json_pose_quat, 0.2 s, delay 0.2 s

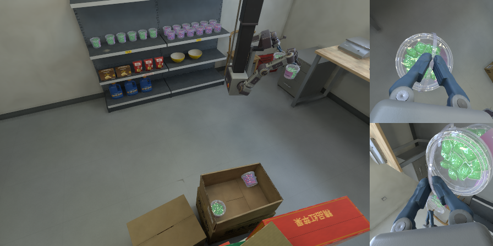R 444 -163 1087, 61 35 -71, -61 -35 -71, 0. L 444 164 1042, 60 -35 -72, -50 -87 0, 0. Base. Camera -530 -1734 1944, 0 70 -72, 100 0 0
{"right": {"position": [0.444, -0.163, 1.087], "rotation": [0.331, -0.798, 0.465, -0.192], "gripper": 0.000}, "left": {"position": [0.444, 0.164, 1.042], "rotation": [0.098, 0.895, -0.241, 0.363], "gripper": 0.000}, "base": [0.000, 0.000, 0.000]}

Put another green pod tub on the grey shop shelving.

{"right": {"position": [0.443, -0.164, 1.087], "rotation": [0.332, -0.798, 0.464, -0.193]}, "left": {"position": [0.443, 0.163, 1.042], "rotation": [0.098, 0.895, -0.240, 0.362]}, "base": [-0.082, 0.100, 0.266]}
